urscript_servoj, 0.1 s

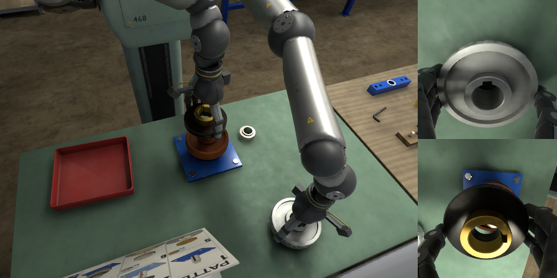R joints 128 3 -114 110 -57 29 10, 418 42 194, -1 -1 -100, -99 -14 1, 109, tips 0 -65 145, 23 57 147, 0 62 146, -23 56 147. L joints 91 3 -132 30 -67 37 -129, 713 198 34, -1 -1 -100, 30 -95 1, 126, tips 0 74 145, 23 -65 147, 0 -70 146, -23 -67 147. Torso joints 680. Base. Camera 855 -131 716, -56 24 -80, 35 94 4
servoj([2.2283, 0.0450, -1.9812, 1.9174, -1.0021, 0.5018, 0.1666]) # right
rq_move(34) # right
set_thumb([0.000, -0.065, 0.145]) # right
set_index([0.023, 0.057, 0.147]) # right
set_middle([0.000, 0.062, 0.146]) # right
set_ring([-0.023, 0.056, 0.147]) # right
servoj([1.5959, 0.0540, -2.2997, 0.5227, -1.1719, 0.6386, -2.2463]) # left
rq_move(0) # left
set_thumb([0.000, 0.074, 0.145]) # left
set_index([0.023, -0.065, 0.147]) # left
set_middle([0.000, -0.070, 0.146]) # left
set_ring([-0.023, -0.067, 0.147]) # left
set_torso([0.680])
set_base([0.000, 0.000, 0.0000])

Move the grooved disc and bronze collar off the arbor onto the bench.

servoj([2.2566, 0.0854, -2.0309, 1.9215, -0.9722, 0.5129, -0.0643]) # right
rq_move(64) # right
set_thumb([0.000, -0.032, 0.148]) # right
set_index([0.023, 0.037, 0.147]) # right
set_middle([0.000, 0.041, 0.148]) # right
set_ring([-0.023, 0.036, 0.147]) # right
servoj([1.5856, 0.0784, -2.1302, 0.5500, -1.2730, 0.4798, -1.9999]) # left
rq_move(28) # left
set_thumb([0.000, 0.043, 0.152]) # left
set_index([0.023, -0.045, 0.149]) # left
set_middle([0.000, -0.047, 0.150]) # left
set_ring([-0.023, -0.048, 0.149]) # left
set_base([0.000, 0.000, 0.0002])
